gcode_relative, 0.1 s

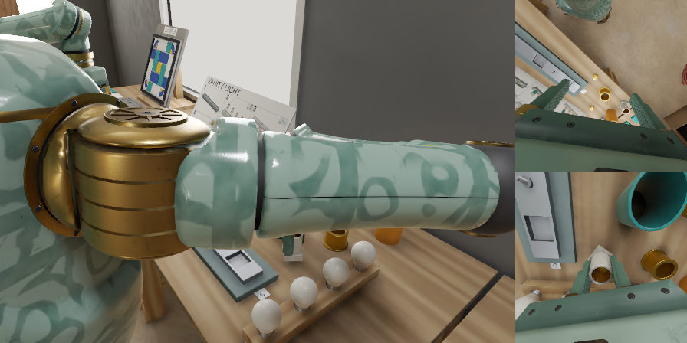R 412 -286 853, 1 0 -100, 97 -25 1, 33. L 440 240 1029, 0 0 -100, 0 100 0, 110. Base. Camera -101 -407 1298, 82 33 -48, 38 -92 2

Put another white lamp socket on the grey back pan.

T1 G91 G1 X-9.1 Y14.7 Z12.3 A0.0 B-0.1 C5.3 S23.1
